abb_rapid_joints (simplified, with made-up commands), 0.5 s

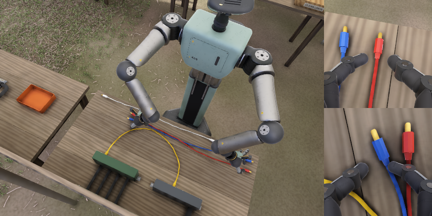R joints 84 14 -136 92 -73 -10 -5, 436 -267 859, -3 -50 -86, -100 5 1, 26, tips 0 -23 145, 23 102 129, 0 21 146, -23 102 130. L joints 88 32 -147 99 -78 -16 -3, 365 469 896, -16 68 -71, 97 22 -1, 26, tips 0 22 145, 23 -102 130, 0 -21 147, -23 -99 132. Torso joints 879. Base. Camera 941 143 2148, -46 -20 -86, -49 87 6
T_ROB_R: MoveAbsJ [84.4,13.6,-136.5,91.6,-72.6,-10.4,-5.2], v10, fine, tool0;
T_ROB_R: g_MoveTo 26.1;
T_ROB_R: Set_thumb [0.0,-22.6,144.9];
T_ROB_R: Set_index [23.0,102.4,129.4];
T_ROB_R: Set_middle [0.0,21.2,146.2];
T_ROB_R: Set_ring [-23.0,101.7,130.1];
T_ROB_L: MoveAbsJ [87.7,31.6,-146.7,99.3,-77.8,-16.3,-3.2], v10, fine, tool0;
T_ROB_L: g_MoveTo 25.7;
T_ROB_L: Set_thumb [0.0,22.3,144.9];
T_ROB_L: Set_index [23.0,-101.8,130.0];
T_ROB_L: Set_middle [0.0,-21.0,146.8];
T_ROB_L: Set_ring [-23.0,-98.8,132.5];
Set_torso [879.0];
Set_base [0.0,0.0,0.0];

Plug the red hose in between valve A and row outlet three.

T_ROB_R: MoveAbsJ [85.1,11.4,-135.7,89.8,-77.1,-7.6,-3.0], v40, fine, tool0;
T_ROB_R: g_MoveTo 24.7;
T_ROB_R: Set_thumb [0.0,-22.7,145.1];
T_ROB_R: Set_index [23.0,102.1,130.0];
T_ROB_R: Set_middle [0.0,20.3,146.4];
T_ROB_R: Set_ring [-23.0,102.9,128.9];
T_ROB_L: MoveAbsJ [87.8,31.6,-146.7,99.4,-77.8,-16.3,-3.2], v10, fine, tool0;
T_ROB_L: g_MoveTo 25.9;
T_ROB_L: Set_thumb [0.0,22.9,144.8];
T_ROB_L: Set_index [23.0,-102.2,129.7];
T_ROB_L: Set_middle [0.0,-21.2,146.9];
T_ROB_L: Set_ring [-23.0,-102.6,128.8];
Set_base [0.1,0.0,0.0];
